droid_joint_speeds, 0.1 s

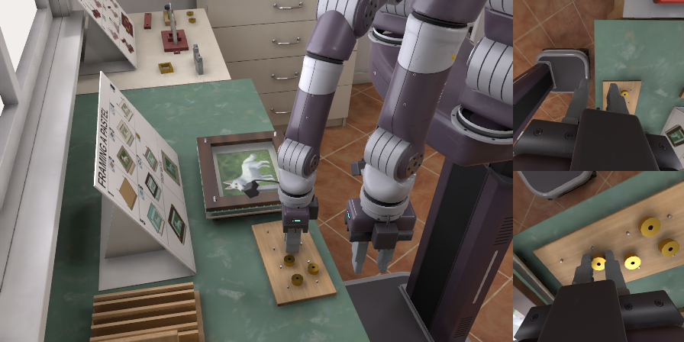R joints -44 66 16 75 0 23 -124, 384 121 25, 0 0 -100, 21 98 0, 22. L joints 28 21 31 118 -1 11 53, 316 326 171, 0 0 -100, 98 -18 0, 30. Torso joints 810. Base. Camera 620 822 792, -17 -77 -62, -98 21 1

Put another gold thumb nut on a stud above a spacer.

[0.00, -0.19, 0.01, 0.14, 0.00, 0.03, 0.00, 1.00, 0.00, 0.00, 0.00, 0.00, 0.00, 0.00, 0.00, 0.68, 0.001, 0.000, 0.000, 0.00]
